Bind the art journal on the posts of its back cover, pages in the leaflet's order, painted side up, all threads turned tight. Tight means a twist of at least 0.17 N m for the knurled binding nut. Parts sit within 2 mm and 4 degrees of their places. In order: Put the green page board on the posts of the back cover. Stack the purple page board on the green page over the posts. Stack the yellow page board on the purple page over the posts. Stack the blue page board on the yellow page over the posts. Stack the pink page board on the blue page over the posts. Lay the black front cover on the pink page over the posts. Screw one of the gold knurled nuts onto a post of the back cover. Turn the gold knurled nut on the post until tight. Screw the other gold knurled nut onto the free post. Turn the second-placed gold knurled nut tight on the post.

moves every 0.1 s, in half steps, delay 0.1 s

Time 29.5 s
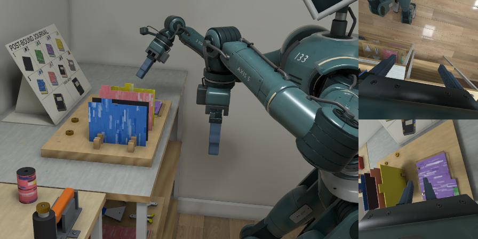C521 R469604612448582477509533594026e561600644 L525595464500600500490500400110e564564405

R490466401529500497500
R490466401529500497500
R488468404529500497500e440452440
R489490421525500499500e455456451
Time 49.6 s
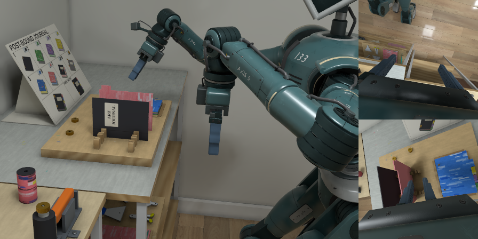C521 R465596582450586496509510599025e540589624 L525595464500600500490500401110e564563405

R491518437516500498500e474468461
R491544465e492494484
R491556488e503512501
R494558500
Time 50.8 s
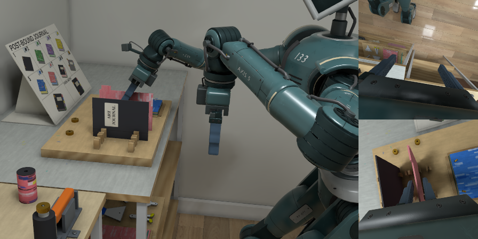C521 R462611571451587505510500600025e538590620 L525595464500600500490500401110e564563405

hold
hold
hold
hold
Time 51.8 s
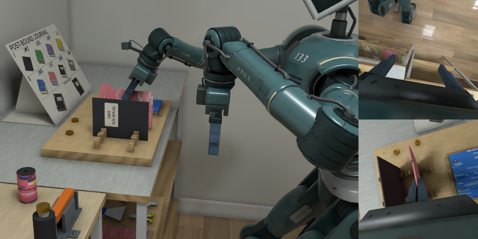C521 R462608571451587505510500600002e538590620 L525595464500600500490500401110e564563405

R500424523486500501500
R504446543475500503500
R506476555467500504500
R505498562465500503500
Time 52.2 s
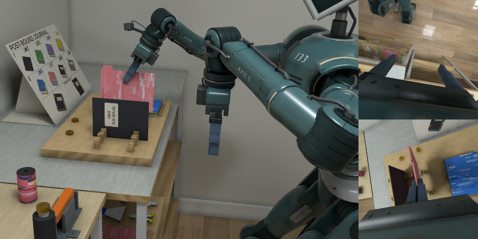C521 R463596579449586491510516598002e541586627 L525595464500600500490500401110e564563405

R505504562463500504500
R505508562463500504500
R505508562463500504500
R506510560463500504500
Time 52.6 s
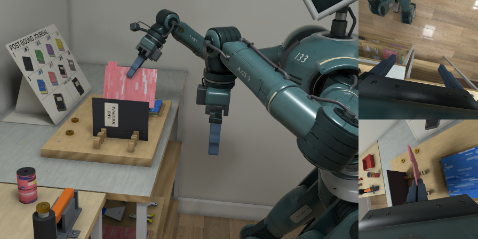C521 R464597590447580471509539592002e548592636 L525595464500600500490500401110e564563405

R506512560463500504500
R506514560463500504500
R505516558465500503500
R505518556465500503500e537534512
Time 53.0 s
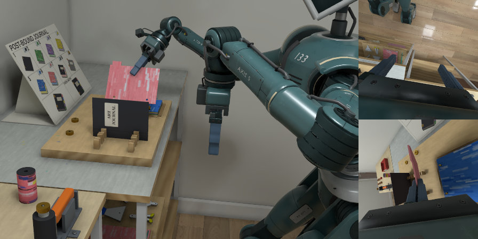C521 R465600603445568451507563578002e558598644 L525595464500600500490500401110e564563405

R505518556463500504500
R506520554462500502500
R505520552463500504500
R504522550463500504500
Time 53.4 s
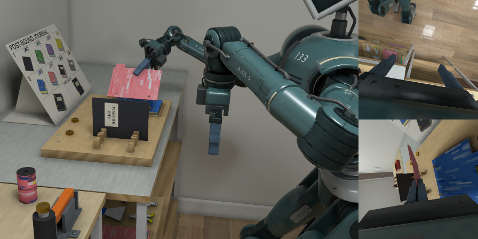C521 R466604615444548433505583555002e567606646 L525595464500600500490500401110e564563405

R504526548463500504500
R503534542465500503500
R502544533467500502500
R502548521475500501500
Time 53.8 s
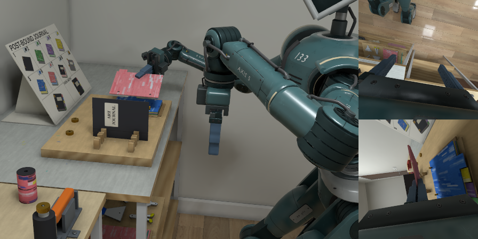C521 R467610624443530424504594535002e569610644 L525595464500600500490500401110e564563405

R501544508483500500500
R501534502489502500500
R500522500494500500500
R500512500
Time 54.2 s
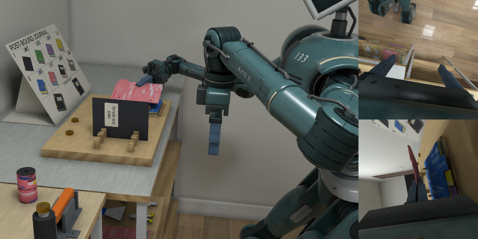C521 R467618625443521421503597523002e569614641 L525595464500600500490500401110e564563405

R500506500498500501500
R500502500
hold
hold
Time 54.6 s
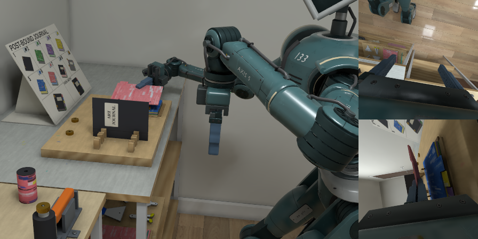C521 R467620626443519420503598522002e568615640 L525595464500600500490500401110e564563405

R500504500
R500510500
R500514500
R500516500
R499516498
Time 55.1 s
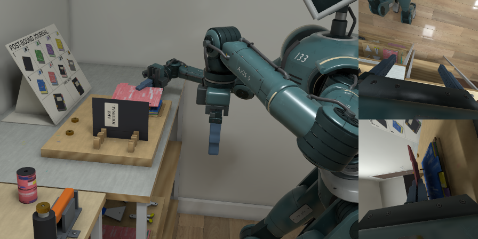C521 R467622626443519420503598522002e568615640 L525595464500600500490500401110e564563405

R499514498
R500512500
hold
R500502500
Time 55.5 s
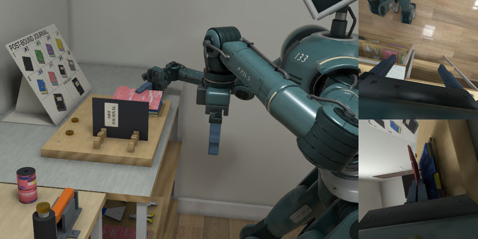C521 R467624625443519420503598522002e568615639 L525595464500600500490500401110e564563405

hold
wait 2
R500500500503500501500
R500502500506500500512
R500504500506500500500
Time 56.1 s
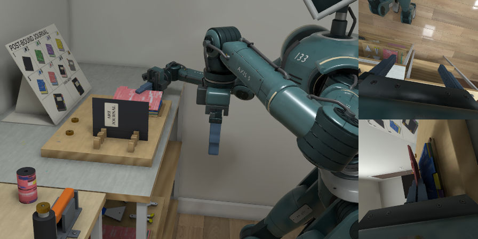C521 R467625625443521421503597524008e568615640 L525595464500600500490500401110e564563405

hold
hold
hold
R502500506508500499500
R503502514516500498500
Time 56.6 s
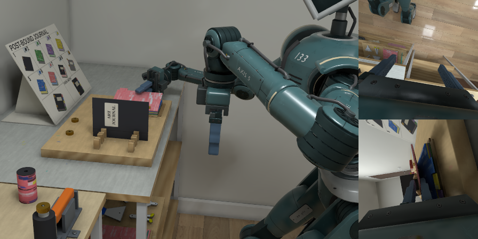C521 R467625625443522421503597526014e569615640 L525595464500600500490500401110e564563405

R503502525527502498503
R505506535533500498505
R508502548535500497500
R511496556535500497503
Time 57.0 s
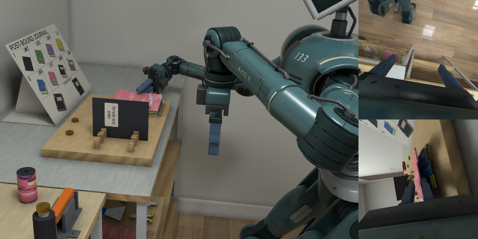C521 R468626630443536426504591542019e570612643 L525595464500600500490500401110e564563405

R511482541537500496500
R509466518537500496500e509476522
R507458497537500496500e507478519
R506454483537500496504e505476518
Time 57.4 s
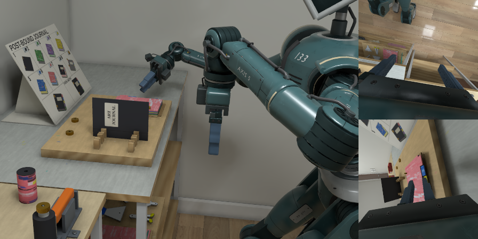C521 R470621638444558440506575566022e572605650 L525595464500600500490500401110e564563405

R506454466539500496500e499474513
R503456447537498496500
R497462426531498497500
R491470409525500497500
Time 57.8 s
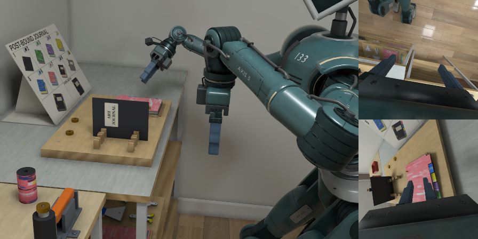C521 R471613632446572456508556582026e571601652 L525595464500600500490500401110e564563405

R489476399523500498500
R489478399521500498500
R488478397519500499500
R488478397518500497500
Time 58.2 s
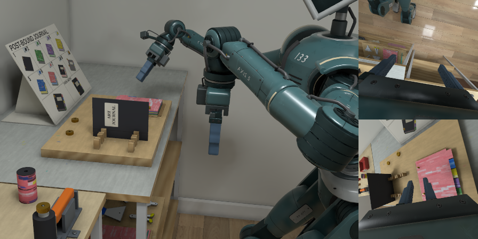C521 R469606610447580471509539592026e560598645 L525595464500600500490500401110e564563405

R488478397520500497500
R488478397521500498500
R489478399519500499500
R490478401518500497500
